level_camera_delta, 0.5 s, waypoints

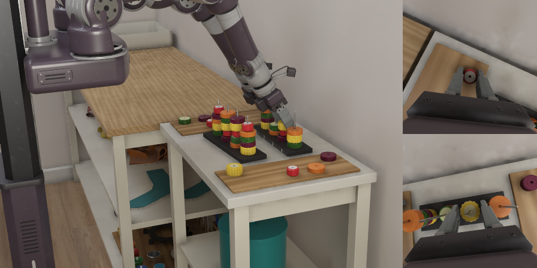R 228 569 1713, 47 87 16, 32 0 -95, 49. L 203 613 1954, 42 87 27, 54 0 -84, 31. Base. Camera 638, -1 33 94, 100 4 0

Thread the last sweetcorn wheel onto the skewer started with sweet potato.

R471444479500501500507 L498433492500502500497 B500500500
